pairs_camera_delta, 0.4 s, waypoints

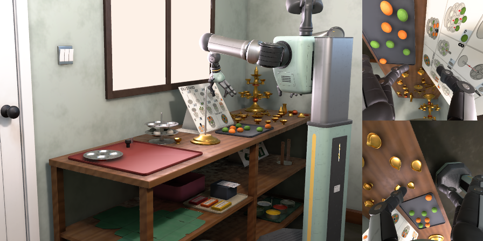R 661 -165 2877, 0 99 17, 60 13 -79, 69, tips 0 -44 145, 23 101 131, 0 43 147, -23 101 131. L 229 -157 2742, 16 91 39, -82 -10 57, 59, tips 0 39 145, 23 -103 129, 0 -37 146, -23 -98 134. Base. Camera 532, 0 -98 -17

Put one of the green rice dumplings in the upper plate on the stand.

R: position x=+0 y=+0 z=+0 grip=+1 thumb thumb_x=+0 thumb_y=+0 thumb_z=+0 index index_x=+0 index_y=+3 index_z=-3 middle middle_x=+0 middle_y=+0 middle_z=+0 ring ring_x=+0 ring_y=+2 ring_z=-2 | L: position x=+66 y=+89 z=+32 rotation rx=-5.3 ry=-10.9 rz=+1.1 grip=-15 thumb thumb_x=+0 thumb_y=-9 thumb_z=-1 index index_x=+0 index_y=+2 index_z=+2 middle middle_x=+0 middle_y=+12 middle_z=-2 ring ring_x=+0 ring_y=-4 ring_z=-3 | base forward=+0 left=+0 turn_left=+0.0
